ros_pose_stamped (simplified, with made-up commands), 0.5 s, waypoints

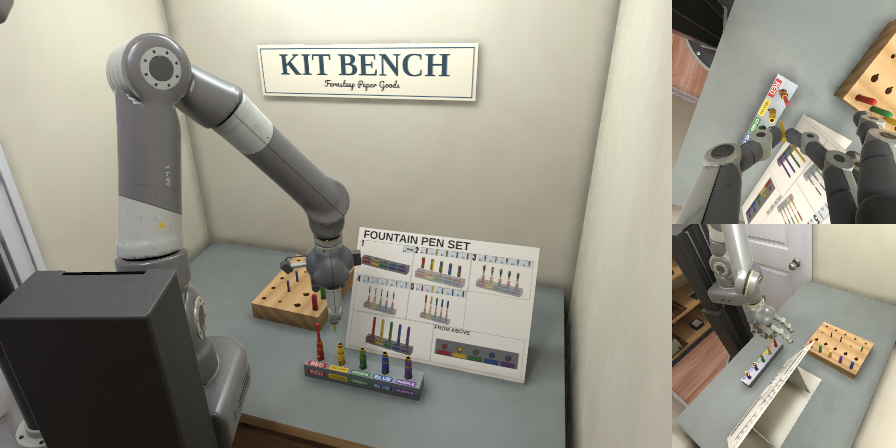R 347 -241 171, 8 2 -100, 98 19 8, 2, tips 0 -15 175, 30 99 175, 0 11 177, -30 101 174. Base. Camera -603 -364 875, 89 10 -45, 8 -100 -6
pose: {position: {x: 0.3466, y: -0.2409, z: 0.1707}, orientation: {x: 0.636, y: 0.771, z: 0.031, w: 0.024}}
gripper: {position: 0.0021}
thumb: {thumb_x: 0.0000, thumb_y: -0.0146, thumb_z: 0.1752}
index: {index_x: 0.0303, index_y: 0.0985, index_z: 0.1751}
middle: {middle_x: 0.0000, middle_y: 0.0108, middle_z: 0.1775}
ring: {ring_x: -0.0303, ring_y: 0.1009, ring_z: 0.1741}
base: {forward: 0.0000, left: 0.0000, turn_left: 0.000}

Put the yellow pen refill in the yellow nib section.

pose: {position: {x: 0.3317, y: -0.2529, z: 0.1641}, orientation: {x: 0.636, y: 0.771, z: 0.027, w: 0.022}}
gripper: {position: 0.0005}
thumb: {thumb_x: 0.0000, thumb_y: -0.0079, thumb_z: 0.1725}
index: {index_x: 0.0303, index_y: 0.0982, index_z: 0.1753}
middle: {middle_x: 0.0000, middle_y: 0.0003, middle_z: 0.1731}
ring: {ring_x: -0.0303, ring_y: 0.1006, ring_z: 0.1743}
base: {forward: -0.0001, left: 0.0000, turn_left: 0.000}
